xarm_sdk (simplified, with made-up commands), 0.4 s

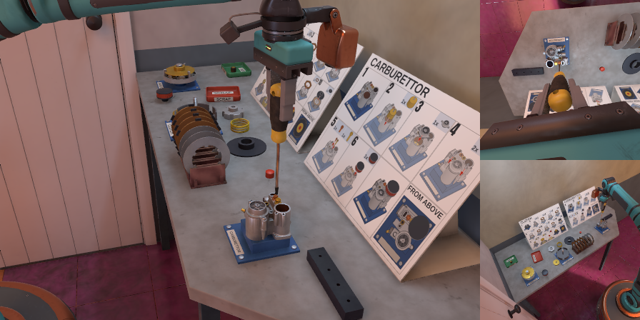R 744 -141 265, 0 -1 -100, -22 98 -1, 33. Camera 527 -830 581, 18 85 -50, 98 -21 0
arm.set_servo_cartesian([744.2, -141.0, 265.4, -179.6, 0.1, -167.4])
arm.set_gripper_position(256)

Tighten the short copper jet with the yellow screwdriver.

arm.set_servo_cartesian([742.1, -141.1, 265.7, -179.8, 0.2, -109.8])
arm.set_gripper_position(181)
